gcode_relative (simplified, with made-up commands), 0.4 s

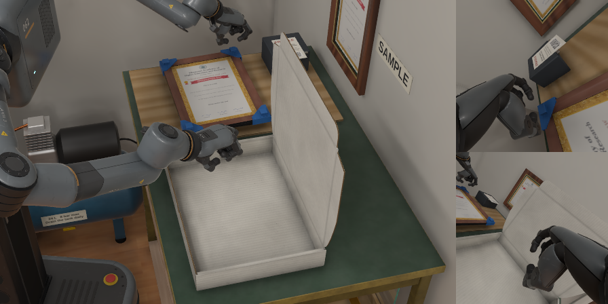R 546 -109 1032, 30 24 -92, 70 61 38, 14, tips 18 25 107, 26 67 109, 6 44 74, -13 41 67. L 509 536 927, -5 19 -98, -84 -54 -7, 14, tips 17 -25 107, 26 -68 109, 6 -43 75, -13 -40 66. Camera 650 -1255 2077, -6 74 -67, 100 9 0

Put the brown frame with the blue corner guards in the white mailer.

T1 G91 G1 X0.0 Y0.0 Z0.0 A0.0 B0.0 C0.0 S14.9
T2 G91 G1 X-0.5 Y0.9 Z2.3 A7.1 B2.6 C-0.2 S14.2
